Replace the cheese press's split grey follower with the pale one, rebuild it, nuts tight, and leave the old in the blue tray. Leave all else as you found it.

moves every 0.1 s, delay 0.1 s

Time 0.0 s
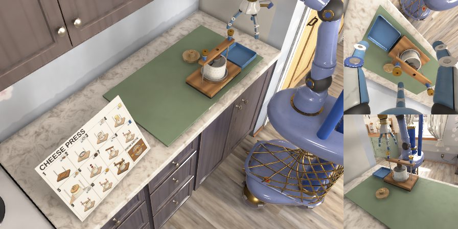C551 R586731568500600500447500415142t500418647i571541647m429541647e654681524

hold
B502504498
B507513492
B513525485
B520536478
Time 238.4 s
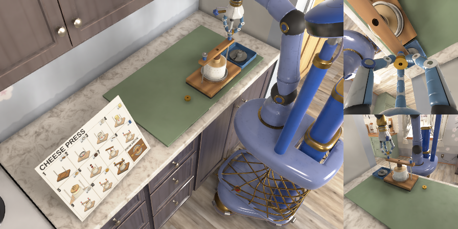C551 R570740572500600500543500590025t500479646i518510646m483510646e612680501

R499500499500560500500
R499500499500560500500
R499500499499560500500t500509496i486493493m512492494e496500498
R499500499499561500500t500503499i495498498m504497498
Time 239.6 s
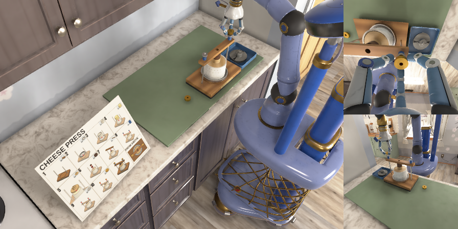C551 R570740571500600500588500547034t500474646i522512647m479512646e612680500

R500500501500440500500t500499500
R500500500500440500500
R500500500500440500500
R500500500501440500500
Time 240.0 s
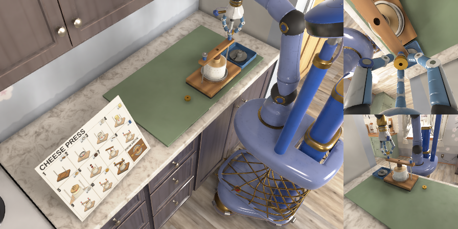C551 R570740571500600500518500598036t500474646i523513647m477513646e611680501

R500500500500440501500t500499500
R500499500500439500500
R500500500500439500500
R500500500500439500500
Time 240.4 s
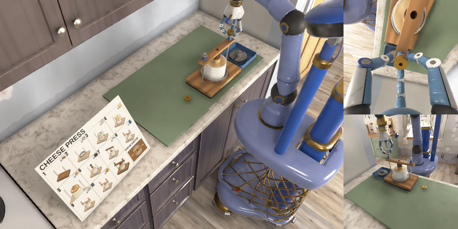C551 R570740572500600500435500576037t500473646i523513647m477513646e612680501

R501500500500440500500
R500500500501440500500
R500500500501439501500
R500499500500440500500
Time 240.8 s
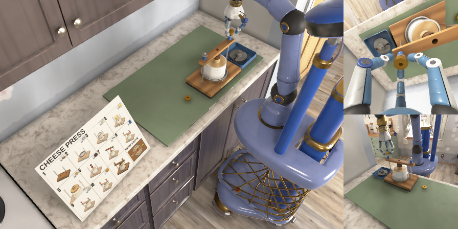C551 R570740572500600500400500496037t500473646i523513647m477513646e612680501

R500500500500440500500
R500500500500440500500
R500500500500439500500t500502500i497498499m502499500
R500500500501439500500t500504500i495497499m504498500
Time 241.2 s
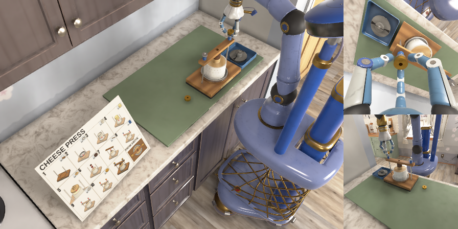C551 R570740572500600500441500420037t500473646i523513647m477513646e613680501

R500500500501443501500i496497500
R500499499500464500500t500504500i496498500m504498500
R500499500500487500500t500504500i501500500m504498500
Rt500499500i502501500m504497500
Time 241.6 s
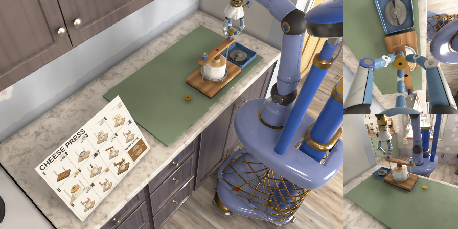C551 R570740571500600500512500401030t500476646i519511647m481511646e613680501

R500500500t500502499i495496498m503498498
R500500500500504500500t500507497i489493495m508495495
R500500501500525500500t500507497i490494496m507496496
R500500501500547500500t500507497i490495496m509495496
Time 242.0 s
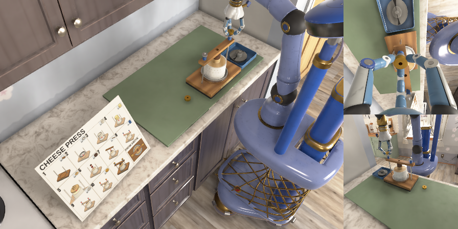C551 R570740571500600500511500401027t500477646i519511646m482511646e613680501

R500500501500559500500t500508497i488494495m510493495
R500500500499561500500t500509497i486493494m512491494
R500500500499561500500t500510496i484491493m513490493
R500500500499560500500t500512495i483491492m515490492
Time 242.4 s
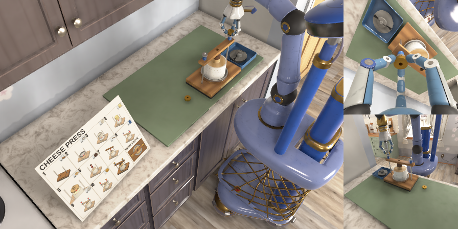C551 R570740572500600500438500422026t500478646i518510646m483511646e613680501

R501500500500560499500t500513494i483490491m516490491
R501500501500561499500
R501500500499561500500
R501500500499561500500
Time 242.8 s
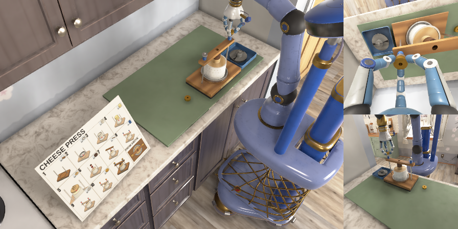C551 R570740572501600500400501499025t500479646i518510646m483510646e612680501

R501500500500561500500
R501499499500561500500
R501499499500560500500
R500500499499561500500
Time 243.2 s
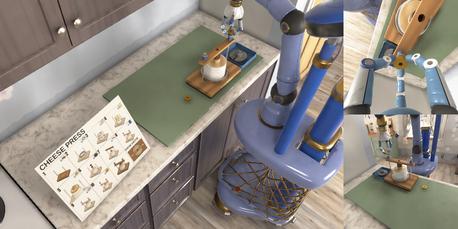C551 R570740572500600500437500578025t500479646i518510646m483511646e612680501

R500500499499561500500
R500500499500560500500
R500500499500560499500
R500500499499560500500
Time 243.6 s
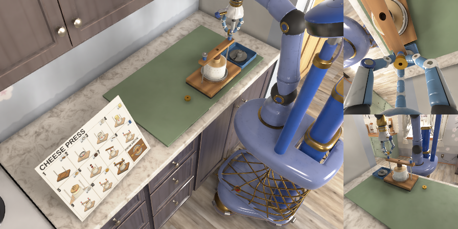C551 R570741572500600500522500598025t500479646i518510646m483510646e612680501

R500500499499561500500t500512495i482490490m515488491
R499500499500561500500e497500497
R499500499500561499500
R499500499500560500500t500509496i487493493m512492494
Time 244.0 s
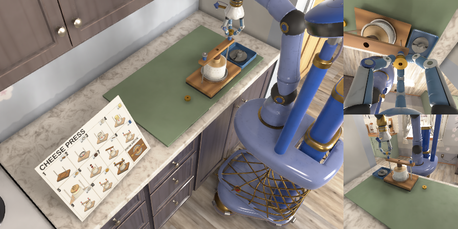C551 R570741572500600500590500544025t500479646i518510646m482510646e612680501

R499500499500560500500t500503499i495497498m504497498
R499499499499552500500t500499500i501500500m500501500
R499500500499510500500t500499500i501500500m499501500
R499500501500466500500t500498500i501501500m498500500
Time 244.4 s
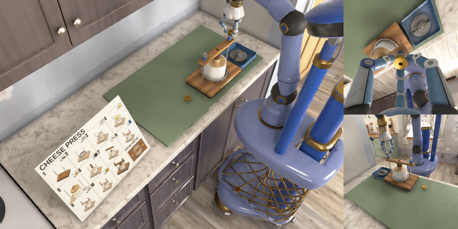C551 R570740571500600500592500462028t500478646i519511646m482511646e611680500

R500500500501444500500t500497500i501501500m498500500
R500500500501440500500i501500500m498501500
R500500500500440501500t500499500
R500499501500439500500t500501500
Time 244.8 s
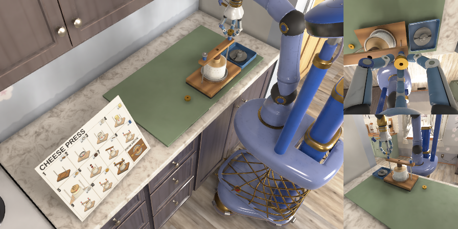C551 R570741571500600500596500526033t500475646i521512647m480511646e611680501

R500499500500439500500
R500500500500440500500t500499500i502501500m499501500
R501500500500440501500m498501500
R500500500500440501500
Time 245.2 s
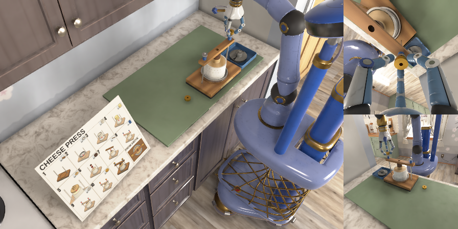C551 R570740571500600500539500592034t500475646i521512647m479512646e611680501

R500500500500439500500
R500500500501439500500
R500500500501439500500
R500499500500440500500t500499501
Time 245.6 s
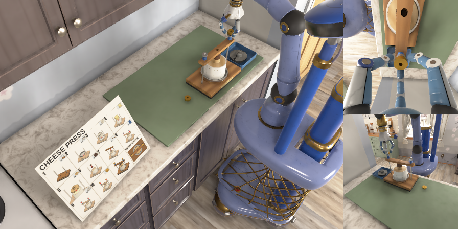C551 R570741571500600500453500588037t500474646i523513647m477513646e612680501

R500500500500440500500
R500500501500440500500
R500500500500439500500
R500500500500440500500
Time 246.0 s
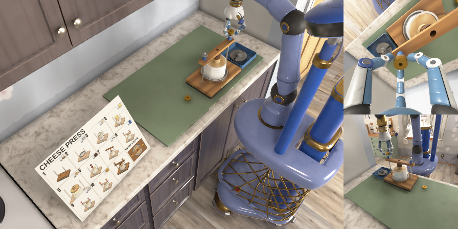C551 R570741572500600500402500518038t500473647i523513647m477513646e612680501

R500500500500439500500
R500499500501439500500
R500500500501440501500
R500500499500440501500t500504500i497498500m502499501
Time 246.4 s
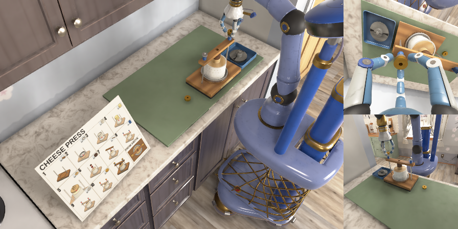C551 R570741572500600500425500434038t500473647i523513647m477513646e612680502

R500500500500439500500t500506500i495497500m504498501
R500500500501444500500t500506500m504498500
R500500500501465500500t500506500i495497500m505497500
R500499500500487500500t500500499i499500499m505497499
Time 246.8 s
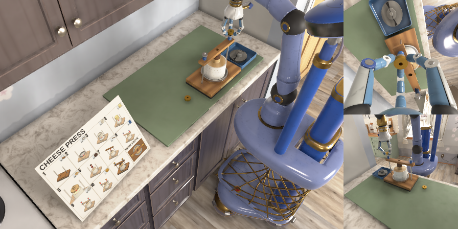C551 R570741572500600500502500400030t500477647i520512647m480512647e613680501

Rt500503499i498498499m502499499
Rt500509497i491494496m509496496
R500500500500504500500t500514494i484490491m514492492
R500500500500525500500t500518491i478487487m520489488
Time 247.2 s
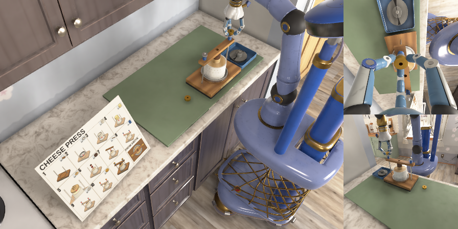C551 R570741572500600500514500401028t500478647i519511647m481510647e613680502

R500500500500547500500
R500499500500558500500t500517492
R500499500499559500500
R500499500499559500500
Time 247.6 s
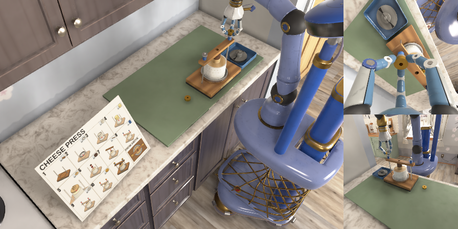C551 R570741572500600500458500409025t500480646i518511646m483511646e613680502

R500499500500559500500
R500499499500559500500
R500499499499560500500
R500499500499559500500
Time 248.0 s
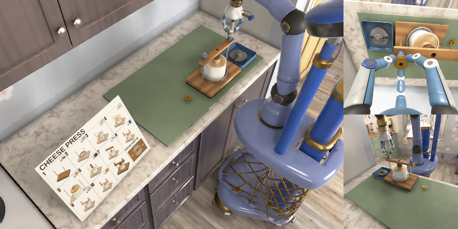C551 R570741572500600500403500475025t500480646i518511646m483511646e613680501

R500499499500559500500
R500499499500560500500
R500499499499559500500
R500499499499559500500
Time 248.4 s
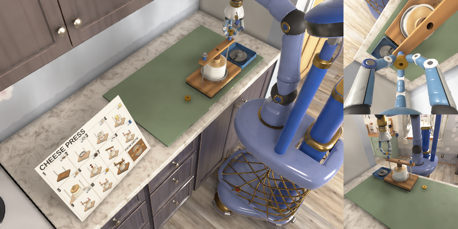C551 R571741572500600500419500558025t500480646i518511646m483511646e613680501

R500499499500559500500
R500499499500556500500
R500499500499550500500
R500499500499544500500m518487490
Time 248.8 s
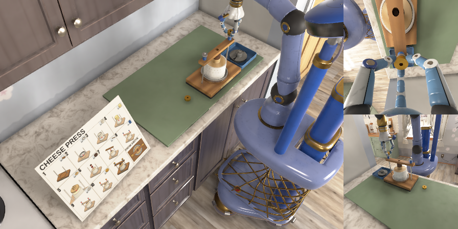C551 R570741571500600500491500600025t500480646i518511646m483511646e613680501

R500499500500540500500
R500499499500535500500
R500499499500531500500
R500499500500527499500
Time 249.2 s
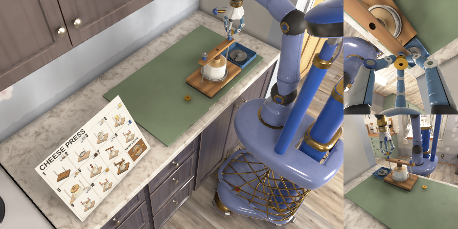C551 R570741571500600500549500587025t500480646i518511646m482510646e612680501

R500499500500524499500
R499499500500523500500e496500498
R500499500500523501500
R499499500500522500500i477490488m517486489
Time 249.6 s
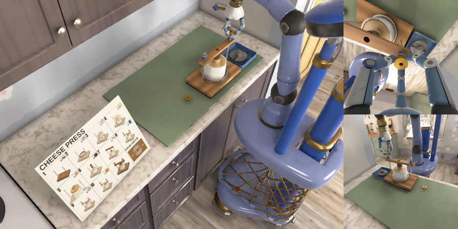C551 R570741571500600500577500563025t500480646i519509646m483512646e612680501

R499499500500522500500
R499499500500517500500
R500499500500511500500i475492487m515483489
R500500500500500500500
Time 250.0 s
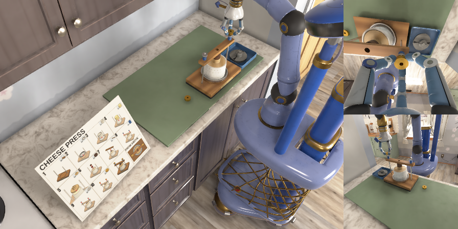C551 R570741571500600500593500538026t500480646i521508647m485513646e611680500

Rt501516492i474494487m513481489
hold
hold
hold
R500500500500502500500t501516492i474494487
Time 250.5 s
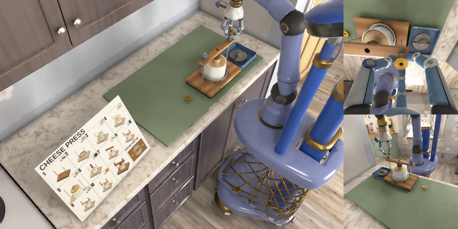C551 R570741571500600500592500539025t500480646i520509647m484512646e612680500

R500500500500508500500
R500500500500514500500t501516492i473495487m513481489
R500500500500516500500
R500500500500516500500
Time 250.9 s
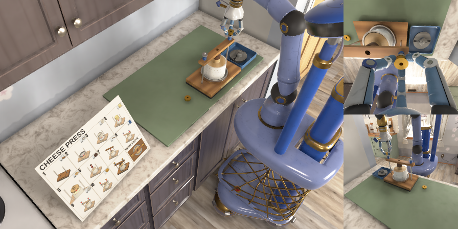C551 R570741571500600500596500529026t500480646i520509647m484512646e612680500

R500500500499511500500t501517493i472497487m512479490
Rt501517493m512478489
Rt501516492i472499487m513477488
Rt501517492i472500487m513476488
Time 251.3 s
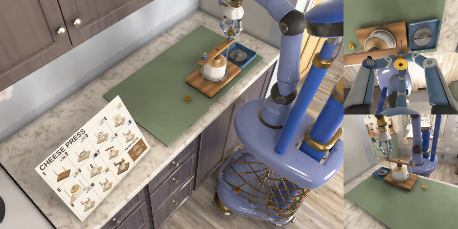C551 R570741572500600500599500515026t500480647i519507646m484514646e611680501

R500500499500500500500t501513494i479496490m513484491
R500499499500495500500t500504499i493500498m504494498
R500500499500491500500t500499500i501500500m499500500
R500500499500493500500t500499500i501501500
Rt500498500i501501500m498500500
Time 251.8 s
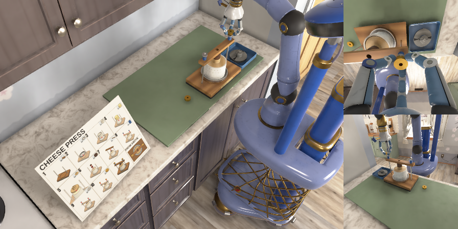C551 R570741572500600500597500523028t500479647i520507647m483515646e611680501

Rt500498500i501501500m498501500
Rt500494500i504503500m494502500
Rt500493499i506506499m493502500
Ri504506499m494500500
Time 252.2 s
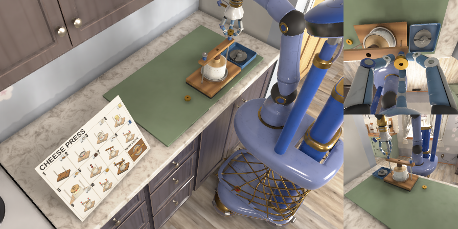C551 R570741571500600500597500525034t500475647i523509647m480516646e611680501

Ri502504500
Rm498499500
hold
Ri499500500
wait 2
R501493500
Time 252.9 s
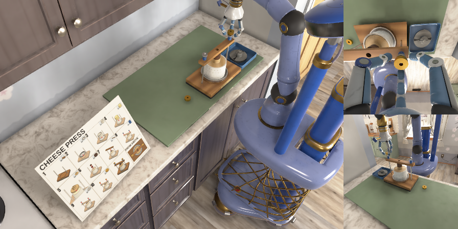C551 R570741571500600500597500525045t500470646i526515646m474515647e611680501

R500486499500499500500
R495478495500492500500
R488474488500483500500
R478477476500473500500
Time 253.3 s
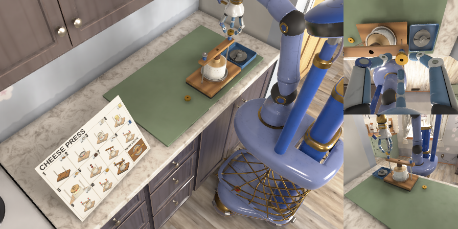C551 R569735571500600500596500529044t500470646i526515646m474515647e611680500

R469484466500465500500
R465491462500462500500
R463496461500462500500
R463500460499461500500
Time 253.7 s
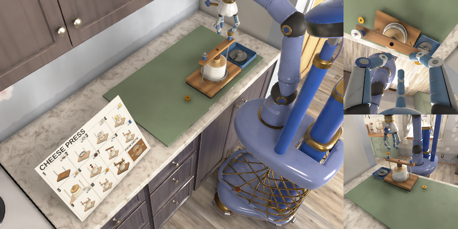C551 R557728558500600500572500570044t500470646i526515646m474515647e612679498

R463502459499461500500
R463504460499461500500
R463507460500461501500
R464513461500462501500
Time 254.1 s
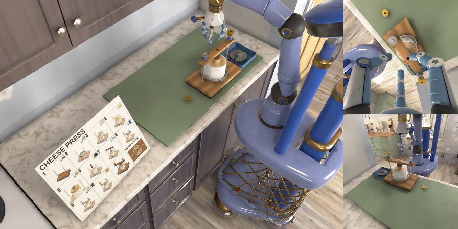C551 R541729541501600500522500598044t500470646i526515646m474515647e608680496

R467519463499462500500
R471529468499462500500
R475537473499462501500
R480545478499461501500
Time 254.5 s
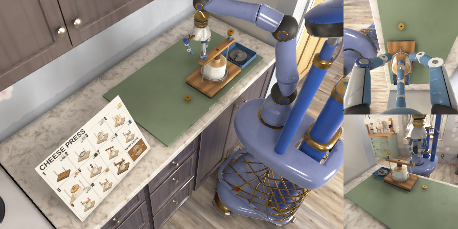C551 R527737525501600500465500594044t500470646i526515646m474515647e602681495

R485548484500462501500
R489551488500462501500
R492552491500461501500
R494554494500461501500
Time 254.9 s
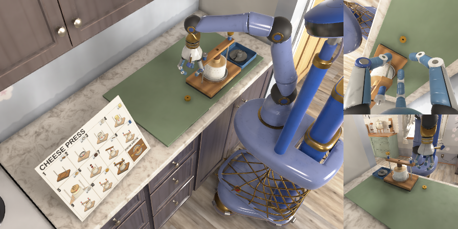C551 R519757517501600500420501560044t500470646i526515646m474515647e597682495

R496553496500461501500
R498549498500462501500
R499543499500463501500
R500531500500470500500
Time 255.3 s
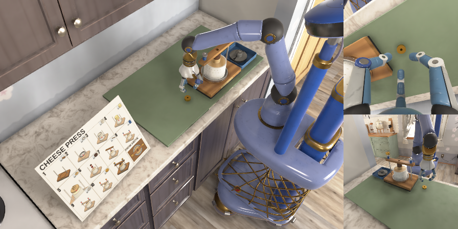C551 R517780515501600500400501506044t500470646i526515646m474515647e590685497

R501518500500479500500
R501509500500489501500
R500504500500495501500
hold
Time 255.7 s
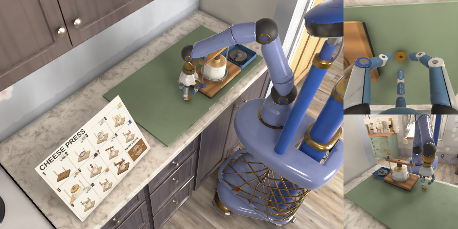C551 R517790515500600500404500473044t500470646i526515646m474515647e587687499

hold
hold
hold
hold
R500504501e497501497
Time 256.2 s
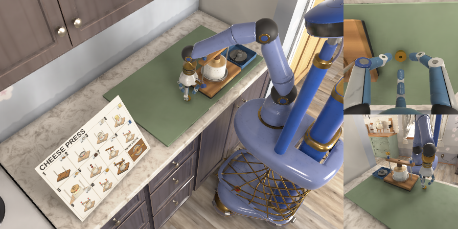C551 R517790515500600500404500471044t500470646i526515646m474515647e587687499

R500508501
R500513500
R500517500t500502500i498499500m502498500
R500515501i497499499m503498499
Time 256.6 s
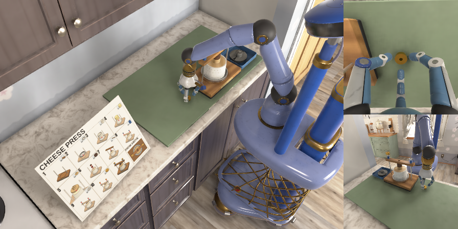C551 R517795515500600500404500471044t500470646i526514646m474515647e585688498

R500509501t500507498i490495497m510494497
R500504500t500500501i499500500m501499500
Rt500505499i493496498m507496498
R500500500t500498501i504502502m496502502
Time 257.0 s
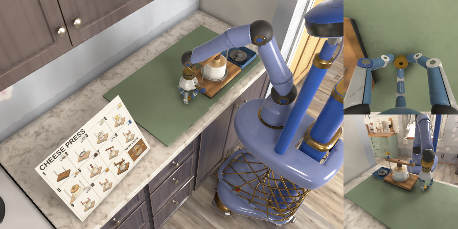C551 R517798515500600500404500471034t500473646i521512645m479512645e583689499

Rt500501500i501500501m500500501
Rt500503501i503502501m497502501
hold
Rt500504500
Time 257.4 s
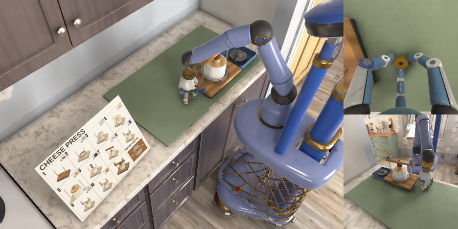C551 R517798515500600500404500471034t500476646i522513646m478512646e583689499

Rt500505500
Rt500501500
Rt500504498i494497498m506497498
Rt500508496i487493495m513493495
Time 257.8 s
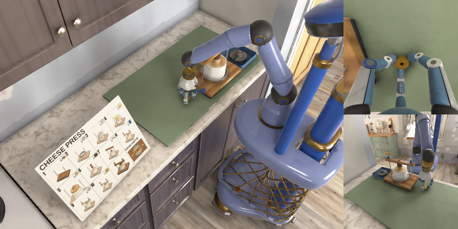C551 R517798515500600500404500471033t500479647i523513646m478513646e583689499

Rt500515493i480489491m520489491
Rt500510496i488493495m512493495
Ri488493495
Ri488493494m512493494
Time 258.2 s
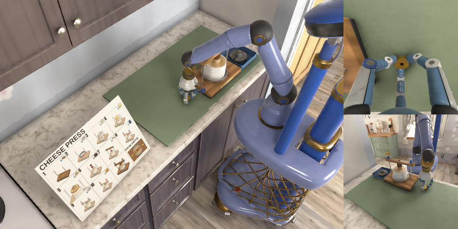C551 R517798515500600500404500471026t500482645i520511645m481511645e583689499

Ri487492494
Rt500510496m513492494
Rt500511495i486492493
R500499500m514492493
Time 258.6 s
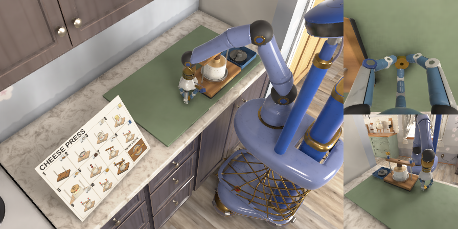C551 R517798515500600500404500471026t500481646i520511645m481511645e583689499

R500494500i485492493
R500486500m514491493
R500473500t500512494i485491492m515491492
R500462500500499500500i484491492
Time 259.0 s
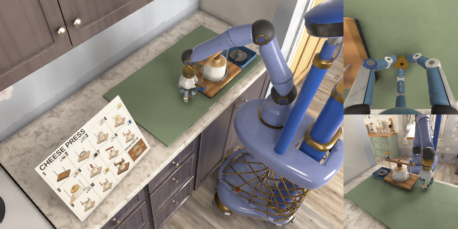C551 R517794515500600500404500471026t500482646i519511645m481511645e584688499

R501454500500491500500t500514493i483490491m517490491
R501449500500481499500
R501447502500470499500
R502447503500461500500
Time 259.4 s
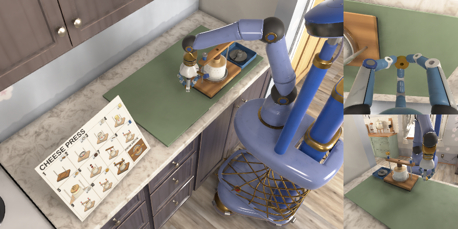C551 R517774515500600500411500454025t500482645i519511645m481511645e592684497

R504448505500457500500
R507449508500456499500
R510451512500457499500
R514453516500457499500
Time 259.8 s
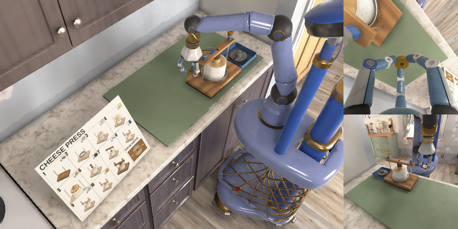C551 R520752518500600501455500411025t500482645i519511645m481511645e598682497

R520459523500456500500
R525467528500456500500
R527479530500457499500
R525490528500458499500
